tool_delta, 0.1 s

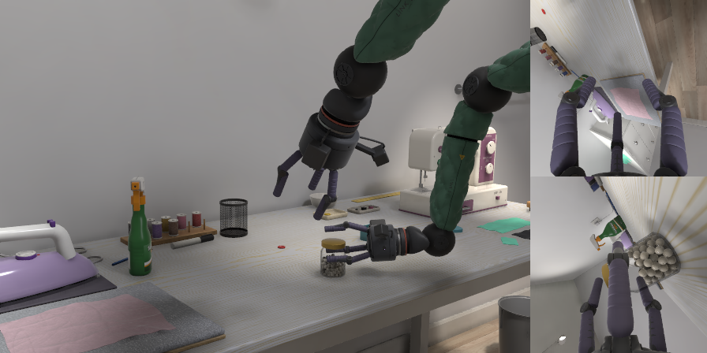R 150 386 1316, -99 9 7, 9 100 -1, 67. L 65 200 973, -30 85 44, 52 53 -67, 75. Camera 455, 0 17 99, 100 0 0

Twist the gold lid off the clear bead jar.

R496491499500500500461 L508497506496500500500
